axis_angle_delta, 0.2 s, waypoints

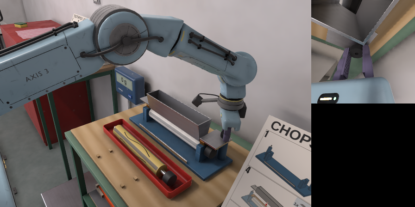R 730 -162 117, 0 0 -100, 73 69 0, 25. Base. Camera 213 -495 533, 53 69 -49, 79 -61 1

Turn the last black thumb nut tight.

position: 0.2 -0.5 0.0; rotation: 0.00 0.00 -1.00 28.0; gripper: 0.0
base: 0.0 0.0 0.0
